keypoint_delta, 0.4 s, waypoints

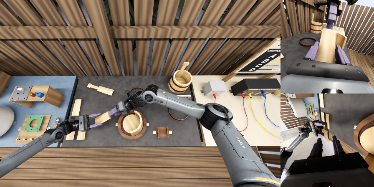R -165 676 166, -78 59 -22, 57 81 16, 36. L -265 735 141, 96 6 27, 27 -1 -96, 55. Base. Head 0 66. Camera 1705, 0 91 41, 100 0 0

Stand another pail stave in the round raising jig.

R463526490498497500498497499 L501500500496499507503499489 B500500500
